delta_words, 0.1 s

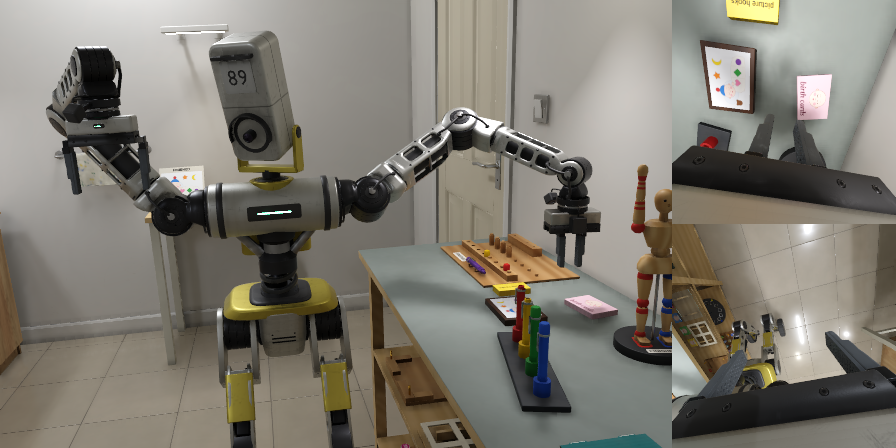R -414 162 1009, 0 100 0, -99 0 -13, 110. L 518 430 1246, 0 100 0, 100 0 -1, 28. Base. Camera 559, -1 24 97, 100 5 0

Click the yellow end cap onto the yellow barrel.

R right 0 L right 23 down 14 away 43 ccw 1 B500500500
